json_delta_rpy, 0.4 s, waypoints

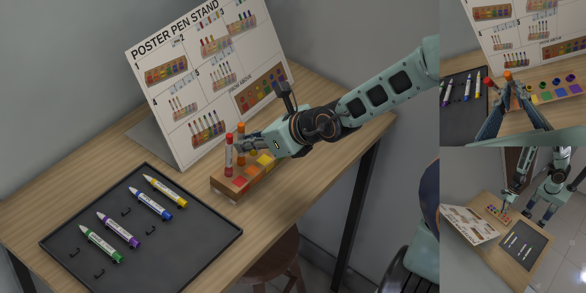R 503 -181 118, 72 -1 -70, 0 -100 0, 14. Camera -75 555 1067, 46 -52 -72, -75 -67 0

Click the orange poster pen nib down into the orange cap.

{"arm": {"position": {"x": -1.0, "y": 0.0, "z": -1.1}, "rotation": {"roll": 0.4, "pitch": 1.0, "yaw": 0.0}, "grip": 0.20}}
